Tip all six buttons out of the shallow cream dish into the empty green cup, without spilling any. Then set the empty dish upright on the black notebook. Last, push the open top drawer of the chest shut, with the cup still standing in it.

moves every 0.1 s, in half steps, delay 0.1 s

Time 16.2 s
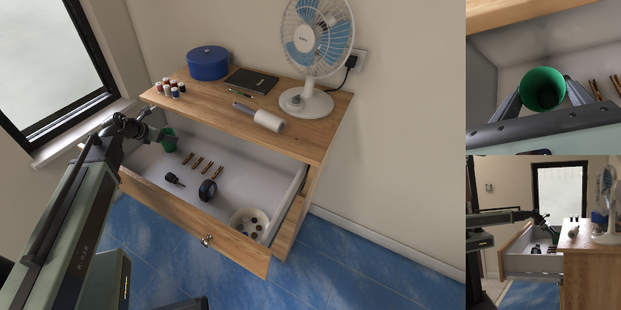C546 R424664440536573558585500447075e402615376

R500502500
hold
R500500500
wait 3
R500500500500500500523
hold
hold
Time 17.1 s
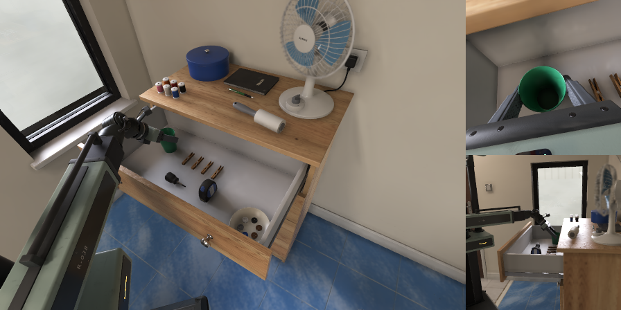C546 R424664439536574557585500447075e402615376

hold
hold
R500494500502500498500
R498486498507500495500
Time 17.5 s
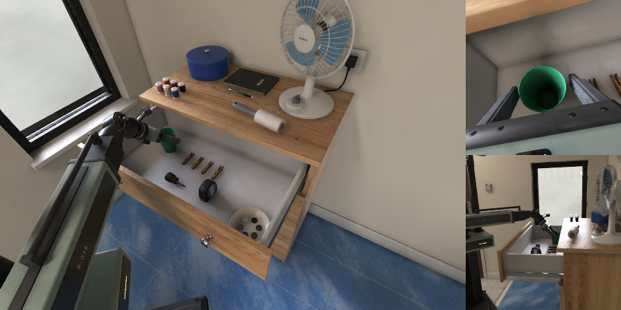C546 R423664439536574557585500447098e402615376

R497476496511500492500
R499468494515500492500
R499460494518500489500
R497452496522500486500
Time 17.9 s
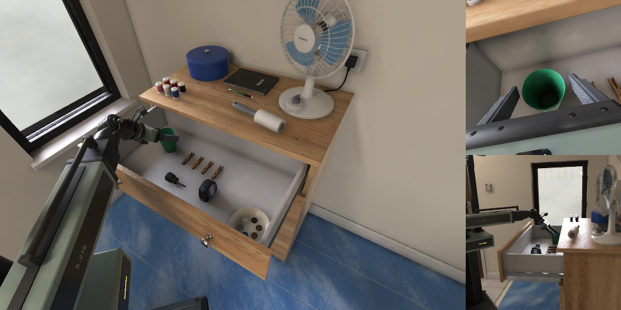C546 R423660439539567563585500447098e400615372

R495452497522500486500
R497458496518500489500
R500468498513500492500
R500476498509500494497
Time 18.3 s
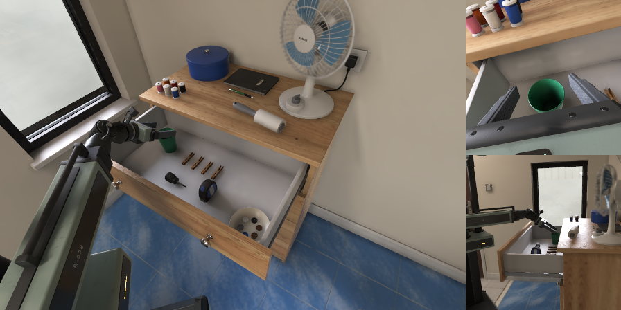C546 R422651438545553572585500447098e396615365

R512486496505502493500
R527492494499504492490
R549496488494510489500
R567496479492514485479
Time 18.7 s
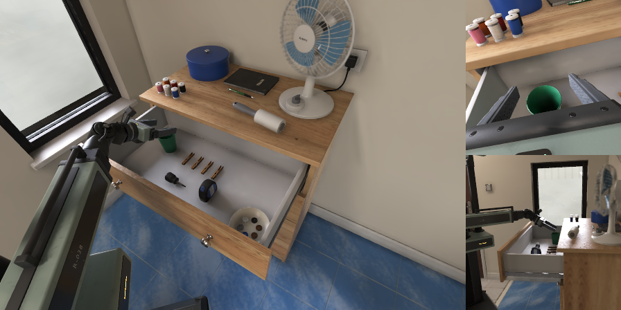C546 R425647437548548573584497446098e396615363

R586496470487518482500
R599496462483520481490
R602498453478522479500
R602498445477524481489
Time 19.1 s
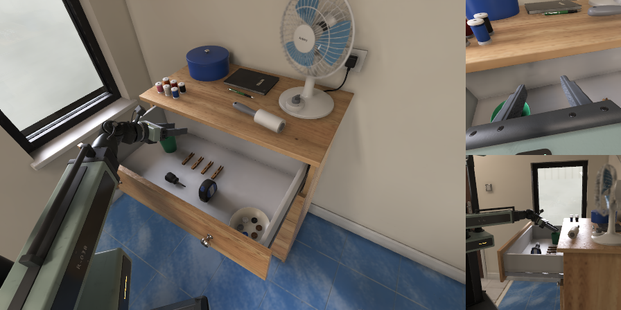C546 R443647431563547562576482437067e403615365

R599500437475526484500
R594502432471526486488
R589506425468526489500
R584508419468526491487
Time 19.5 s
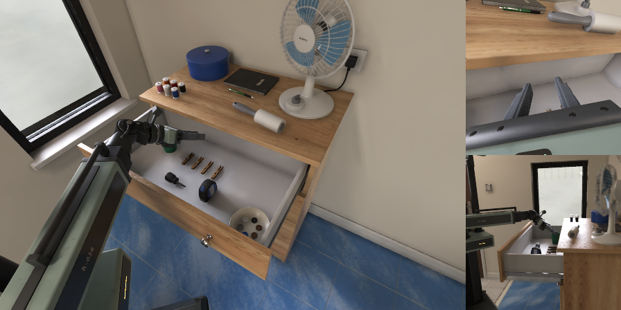C546 R465647418578548540560461430044e412615366

R577512413467528495500
R572514407464528500488
R563518403462528506500
R555522400463530510500
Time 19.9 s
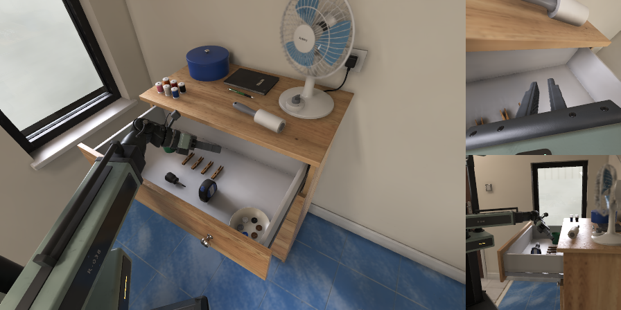C546 R482650400585552512545441433019e423615366

R544528398464530518500
R535532393463530524500
R521536395467530532500
R510540399470530537500
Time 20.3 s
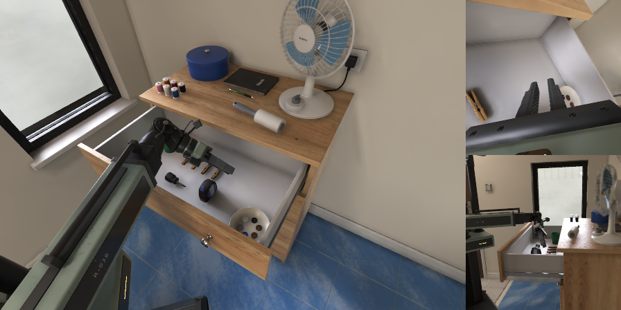C546 R492655378577560480540429441019e435615366

R498540415478526538500
R490536437486522537500
R489528459493516530500
R492520475497510521500
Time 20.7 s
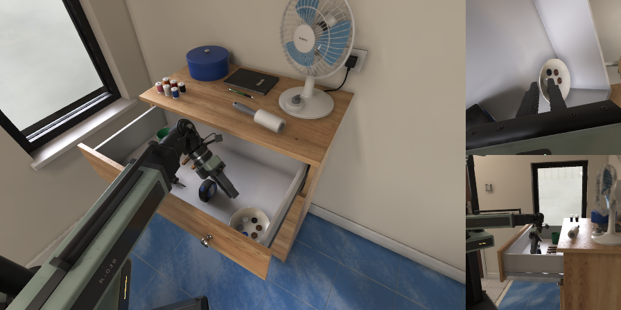C546 R493663359554572456548431445019e449615365

R494510487498506512500
hold
hold
hold
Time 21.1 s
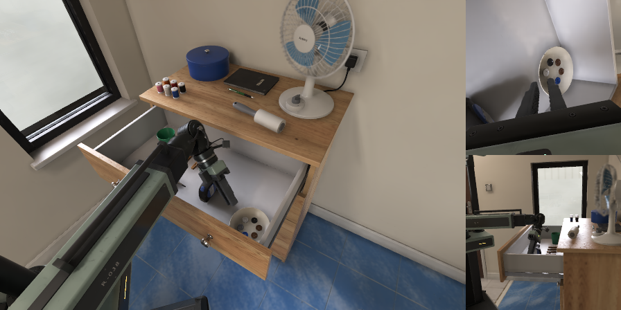C546 R492666356544576452552435444019e454615364

R502506498505500503500
R505514495507500505500
R509520491511500508500
R510524488514500512500
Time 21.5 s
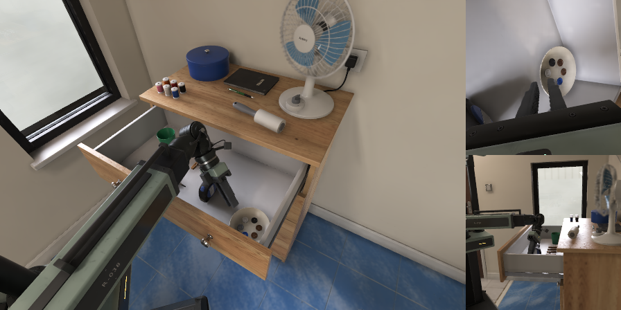C546 R493668355542579455554439442019e455615362

R510524488514500514500
R509522491514500512500
R507520493512500510500
R507518493510500511500
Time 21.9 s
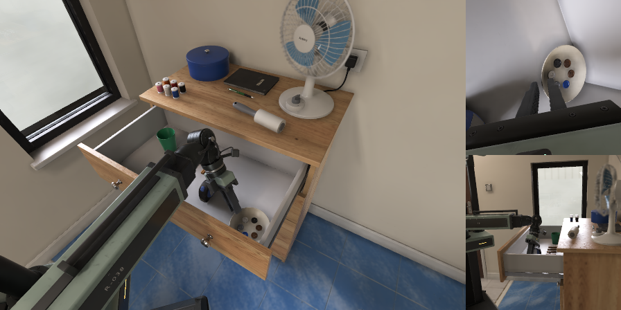C546 R495673353534587464559450436019e461615355

R505514495509500509500
R503508495507500505500
hold
hold
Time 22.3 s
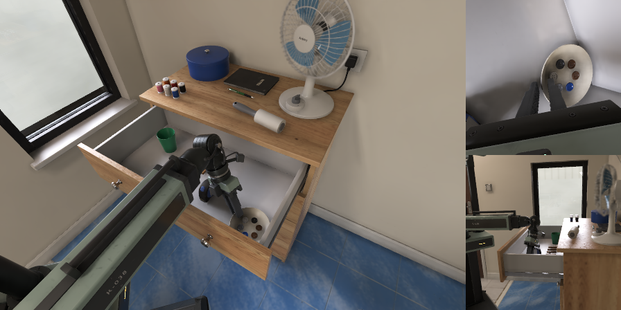C546 R496676352529590469561457434019e464615351

R500500500500500500481
hold
hold
hold
hold
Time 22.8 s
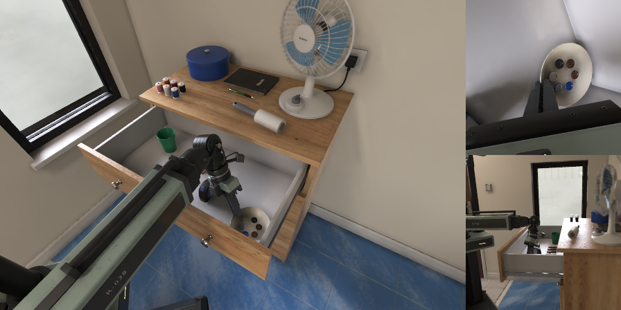C546 R496675352529590469561457434003e464615350

R500498502500498500500
R500494502498498498500
R498490502493500495500
R496488503491500491500
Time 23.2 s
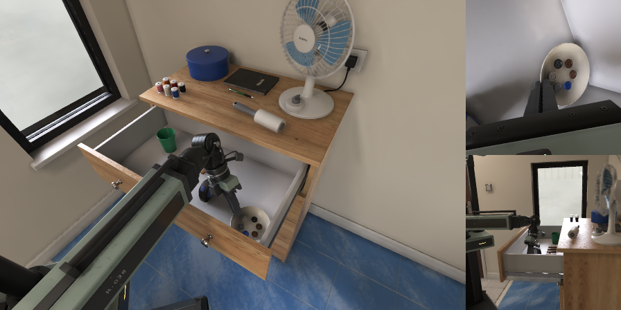C546 R496674352531589467560454435002e464615351

R497482505488500490500
R497478505486500488500
R495476509488500488500
R493478509490500489500
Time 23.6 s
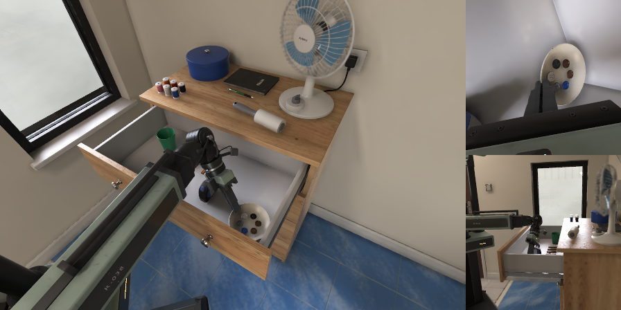C546 R495671353538583459556444439002e460615356

R493484509493500493500
R495490509495500497500
R497494507
hold
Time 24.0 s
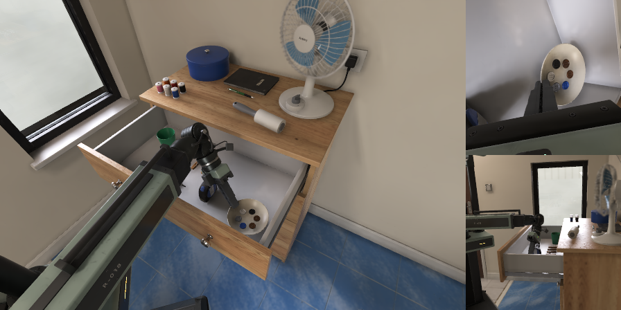C546 R494668355542579455554438442002e456615361

hold
hold
R500496500
R500488500e498490502
R500474500e498476502
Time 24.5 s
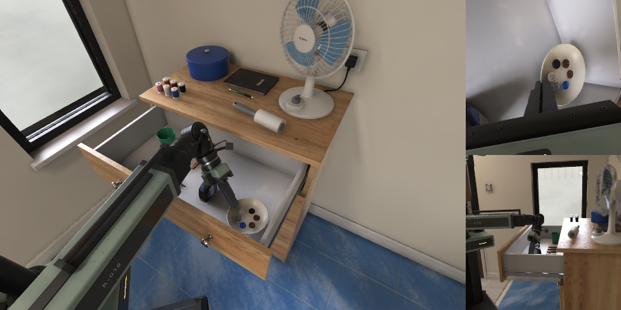C546 R494667355542579455554439442002e456615361

R500462500e498464502
R500450498e497458505
R500442500e495456507
R500440500500500500500e495456509
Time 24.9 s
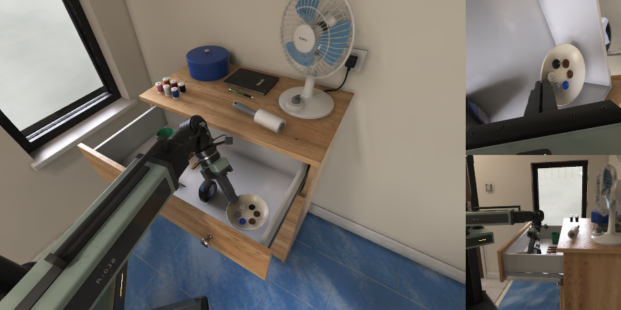C546 R494660355542579455554438442002e456607362

R500446500e499456504
R500448498e500456502
R500450500e500456502
R500448500e500456502
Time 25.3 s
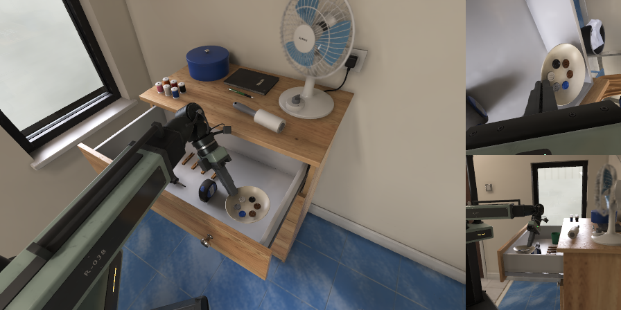C546 R493649355543578454553437443002e455597362

R500448500e500456502
R500448500e500456502
R500450500e500456502
R500450500e500456502
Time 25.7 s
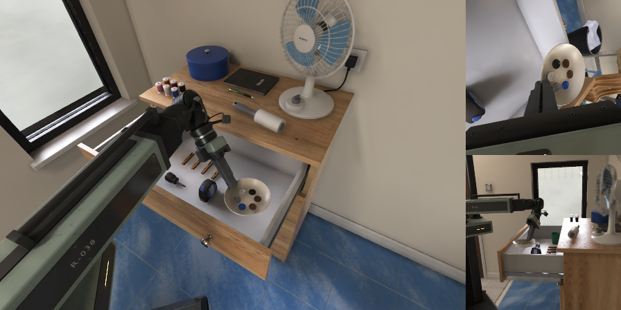C546 R493639355543578454553437443002e455587362

R500452500e502456500
R500458500e504456497
R500472500e504468497
R500488500
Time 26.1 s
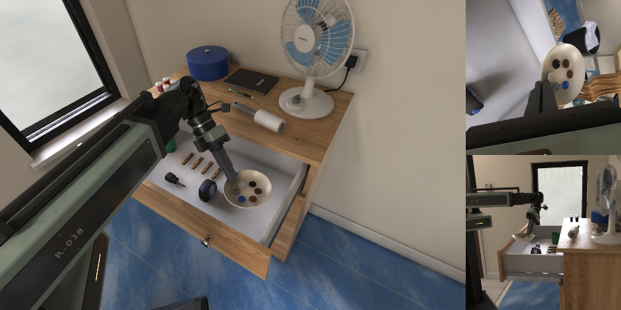C546 R493630355542578455553438443002e456577362

hold
hold
hold
R491498508500502500500
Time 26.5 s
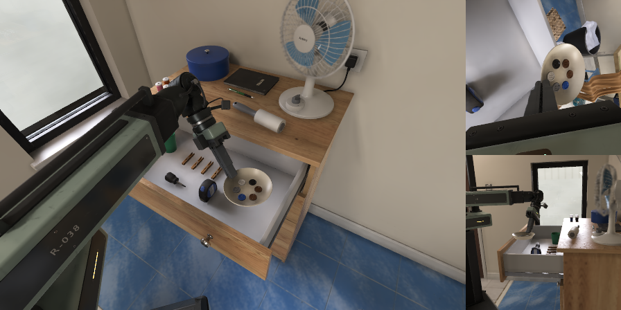C546 R493629355542579455554438442002e456576362

R481500517500504500500
R472502527502504500500
R465502534504506499500
R455506546506508501500
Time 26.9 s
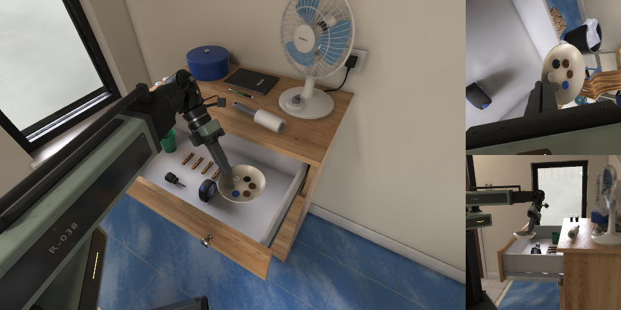C546 R489629359541579455552439440002e453576365

R448510555509508503500
R444512564512510502500
R439514571516510499500
R440516577518510499500
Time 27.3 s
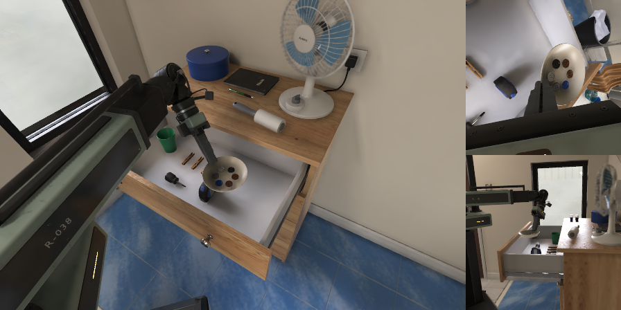C546 R477631372538582458548444432002e446576374

R440518579518510499500
R442516580520510499500
R444514582522510496500
R444510582521510495500
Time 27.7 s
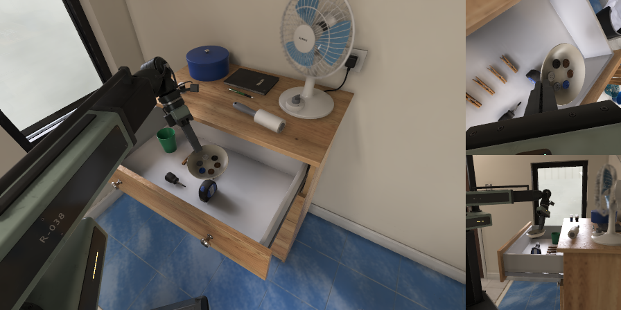C546 R464634389536587467541453422002e437576385

R445510584523510494500
R447508586525510492500
R449504585527510490500
R449502587528510487500
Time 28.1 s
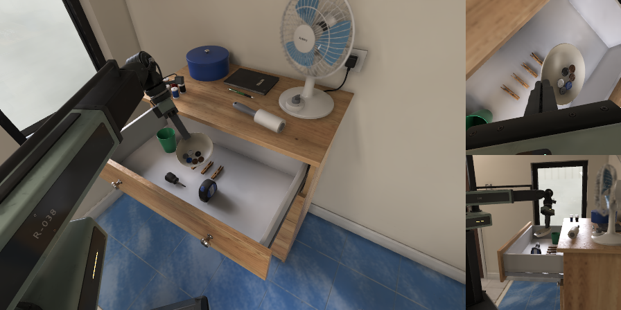C546 R452636407539590480533466412002e426576395

R451498585530510487500
R453492583530508487500
R454484580532508485500
R455478574534506482500
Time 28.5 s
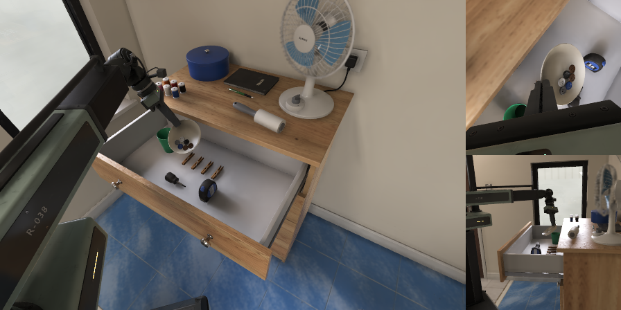C546 R441635426547588496523484404002e412576402

R456472566531502481500
R457466558529500477500
R458458551528498475500
R461450545528498473500
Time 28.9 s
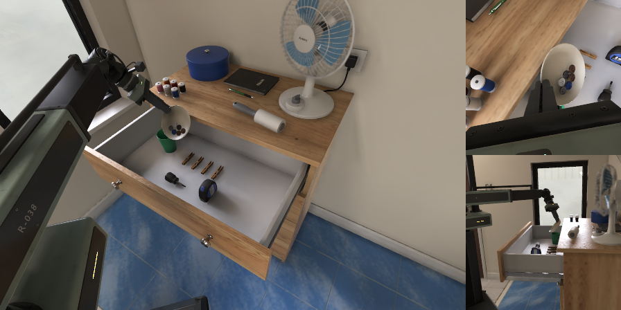C546 R431629440560579515520503402002e396576405

R464444538526498472500
R465438534523496470500
R468434527521496470500
R471430521521496470500
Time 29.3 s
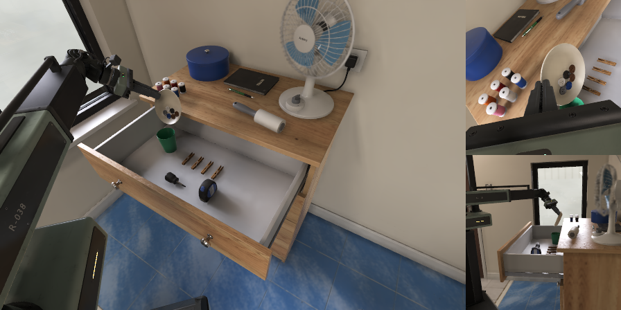C546 R423616448574561530524517404002e381576404

R474430516520498470500
R477434510516498473500
R483442505514498475500
R488452500511498480500
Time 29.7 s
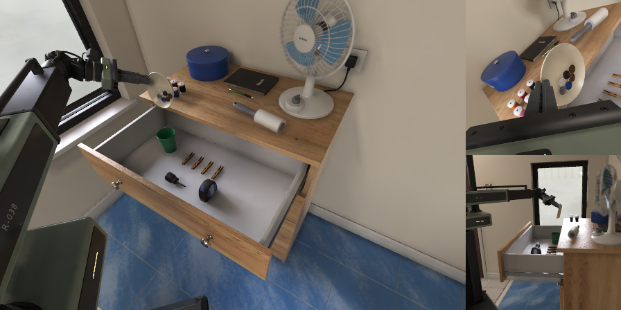C546 R417603451583540538530524408002e370576402

R492460499510500484500
R493468497506500487500
R495476497504500489500
R498486498
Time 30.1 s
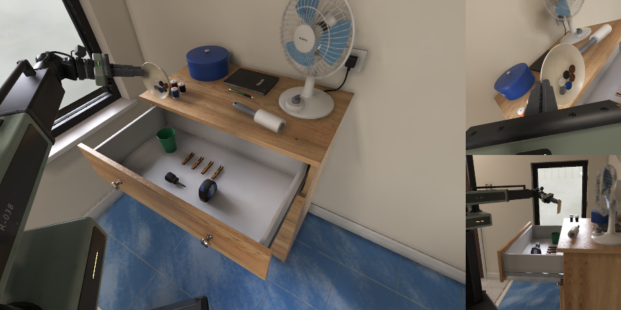C546 R415595451587529541534526410002e365576400

R500494500
hold
hold
R500500500
R500506500e500508498
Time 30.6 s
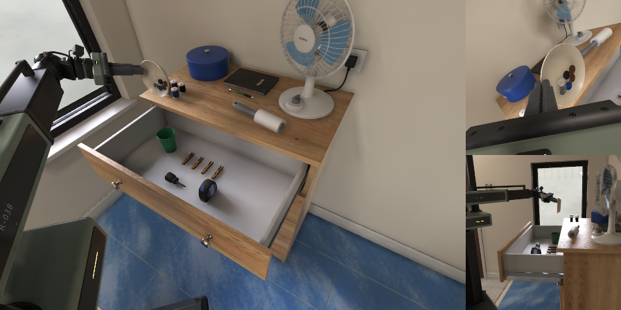C546 R415594450587527541534526410002e365576399

R500518500e500518498
R500530500e500532498
R500542500e502540500
R500552500e502544500
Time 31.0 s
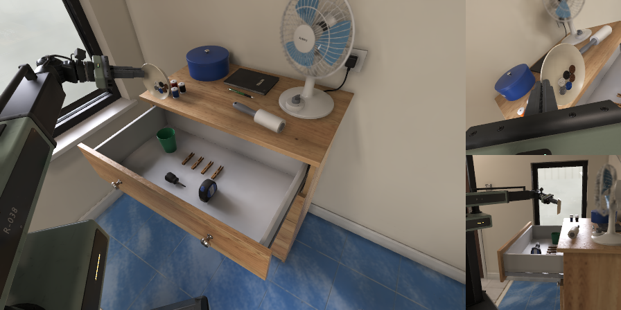C546 R415597450587527541534526410002e365579399

R500556500e502544500
R500552500e502544500
R500548500e502544500
R500546500e502544498
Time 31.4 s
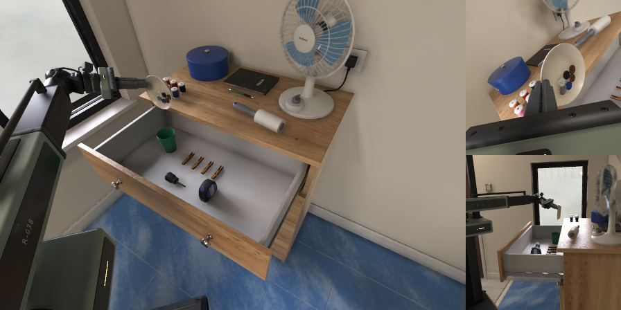C546 R415608451587528541534526410002e365589400

R502548500e502544498
R500550500e502544498
R500550500e502544498
R500546500e500544498
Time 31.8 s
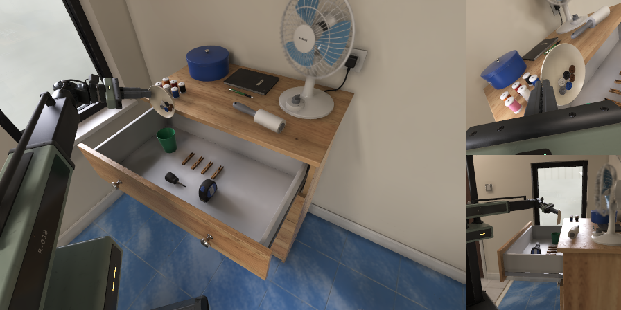C546 R415618451587528540534526410002e365599400

R500546500e502544498
R500546500e500544498
R500542500e500544498
R500536498e499544496
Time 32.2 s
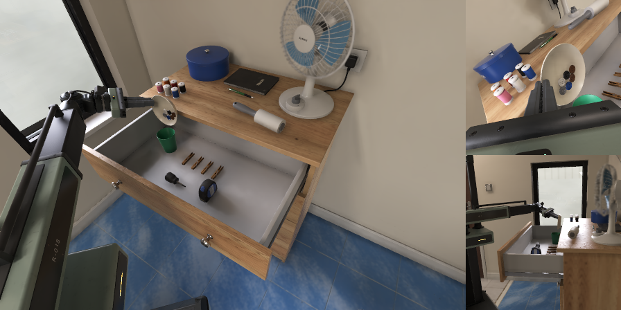C546 R415628451587528541534526410002e365609400

R500524498e499530496
hold
hold
hold
